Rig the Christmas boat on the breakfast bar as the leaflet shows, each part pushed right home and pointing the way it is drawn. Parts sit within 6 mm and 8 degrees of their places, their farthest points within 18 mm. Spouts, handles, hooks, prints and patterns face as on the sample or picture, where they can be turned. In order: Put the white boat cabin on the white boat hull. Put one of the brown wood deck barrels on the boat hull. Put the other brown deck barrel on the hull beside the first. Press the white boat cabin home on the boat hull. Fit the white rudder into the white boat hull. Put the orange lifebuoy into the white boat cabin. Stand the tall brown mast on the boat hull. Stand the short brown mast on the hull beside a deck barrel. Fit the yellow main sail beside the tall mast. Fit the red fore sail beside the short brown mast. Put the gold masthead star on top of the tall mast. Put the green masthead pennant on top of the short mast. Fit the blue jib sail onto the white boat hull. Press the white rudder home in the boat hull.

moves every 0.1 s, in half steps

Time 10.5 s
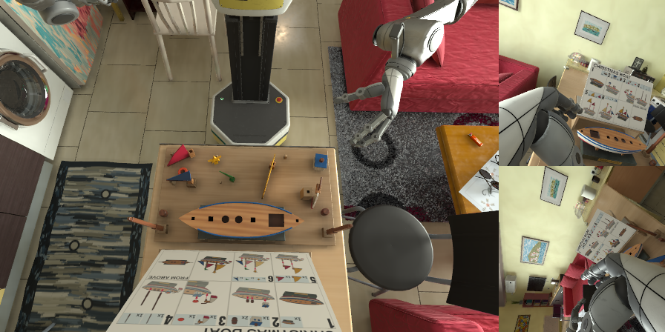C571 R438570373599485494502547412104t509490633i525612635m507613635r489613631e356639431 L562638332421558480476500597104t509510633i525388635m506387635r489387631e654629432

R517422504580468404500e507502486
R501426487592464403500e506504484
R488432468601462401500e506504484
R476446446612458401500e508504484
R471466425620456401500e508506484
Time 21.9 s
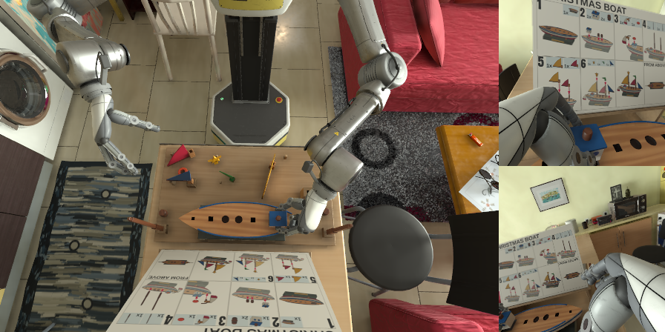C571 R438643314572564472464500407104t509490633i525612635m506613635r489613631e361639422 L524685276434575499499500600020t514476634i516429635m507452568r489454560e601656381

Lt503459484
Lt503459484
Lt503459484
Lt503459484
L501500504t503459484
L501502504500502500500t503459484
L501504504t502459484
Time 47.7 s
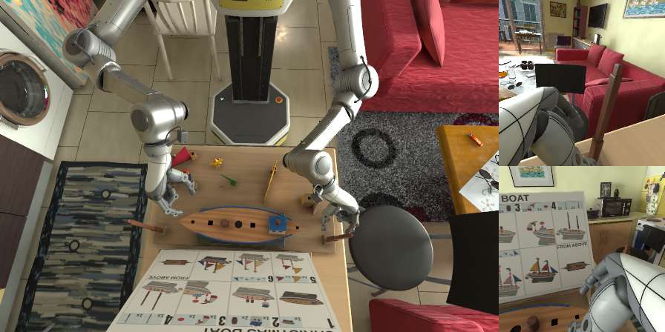C571 R457667287550579466447497416029t514520634i517582635m507547580r489543571e386646392 L568697270495578437400500508034t513484634i516414636m506453580r489457571e585669382

R408466551488518476500 L501538479503480497500
R415468550488516478500 L500522490502488500500
R433474539489514480500 L501512498500494500500
R457484527493510487500
R479492513496506493500
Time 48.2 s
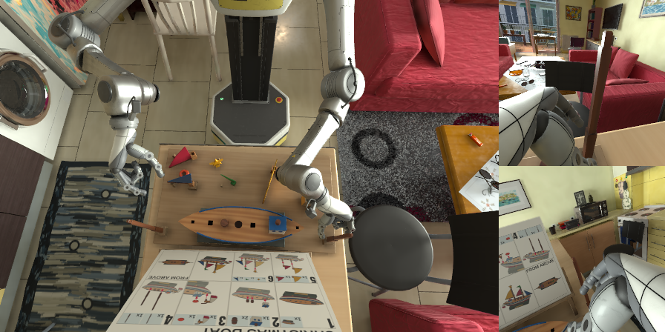C571 R437659298558565451435500424029t514520634i517582635m507547580r489543571e371649409 L568703267503579438400501497034t513484634i516414636m506453580r489457571e575667379

Re495498505
R500498502
hold
hold
hold
L503498503
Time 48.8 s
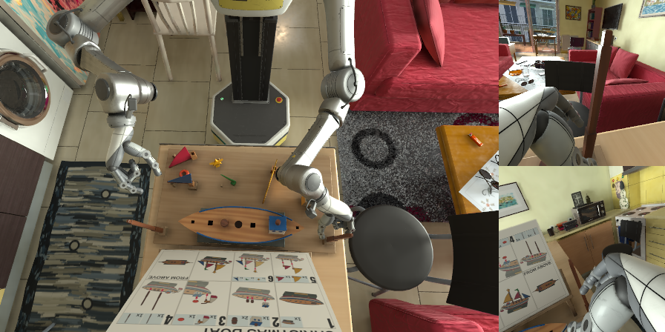C571 R436659298558564450434501425029t514520634i517582635m507547580r489543571e370649411 L568703267503579438400501497034t513484634i516414636m506453580r489457571e575667379

R504498501 L505498503
L505498503
hold
L503498503
hold
L503496503
L501484506500504500500
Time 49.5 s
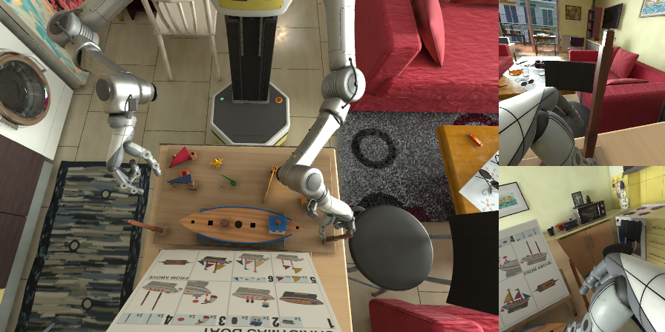C571 R437659298558564450434501425029t514520634i517582635m507547580r489543571e370649410 L568703267503579438400501497034t513484634i516414636m506453580r489457571e576667379

L500468510498508500500
L500442518495516503500e551496508
L496420526491524504500e569494514
L494408536491528504500e575496521
L491406547491532504500e574498525
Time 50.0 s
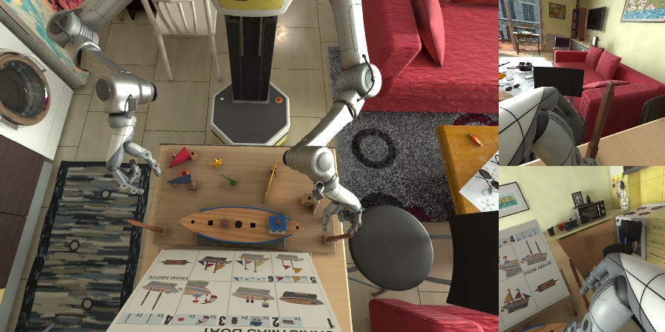C571 R437659298558564450434501425029t514520634i517582635m507547580r489543571e370649410 L566686272491575435401499514034t513484634i516415636m506453580r489457571e590667382

L493418564489534505500e579506536
L502440576489534507500e585514551
R503498503 L525480578489534507500e594524572
L546518571489534505500e600528591
L553558547489534505500e587528596
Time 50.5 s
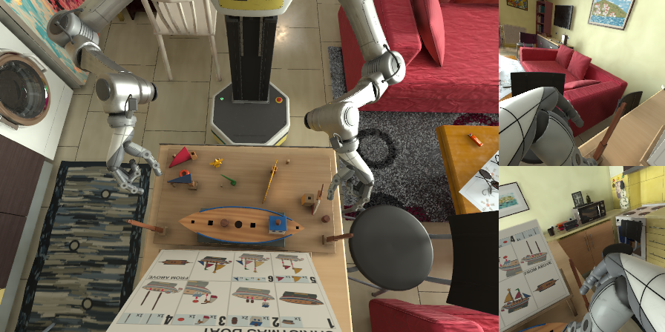C571 R437659298558564450434501425029t514520634i517582635m507547580r489543571e370649410 L569676290467568434410498543034t513484634i516415636m506453580r489457571e615672399

L548584521489534507500e565526587
L530594497491532506500e534526564
L512594483491530504500e507528537
L496578476491524504500e490526517
L488560478493518504500
